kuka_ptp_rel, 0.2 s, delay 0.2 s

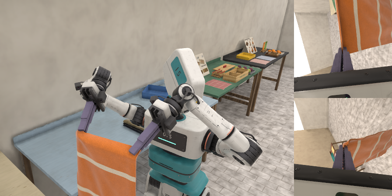R joints 131 39 -81 88 -89 70 -45, 574 -111 1420, 80 38 -47, -50 0 -86, 3. L joints 124 30 -69 88 73 -89 -37, 572 112 1419, 85 -17 -49, -50 0 -86, 3. Torso joints 377. Base. Camera 1083 485 1880, -76 -50 -41, -56 83 3

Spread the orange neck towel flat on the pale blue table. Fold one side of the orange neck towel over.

R: PTP_REL {A1 -0.05, A2 -0.05, A3 -0.02, A4 -0.08, A5 -0.01, A6 -0.03, A7 -0.04}
R: GRIP(0.1)
L: PTP_REL {A1 -0.05, A2 -0.01, A3 -0.02, A4 -0.07, A5 -0.02, A6 0.05, A7 -0.05}
L: GRIP(0.3)
SET_base({forward 0.4, left 0.0, turn_left -1.39})
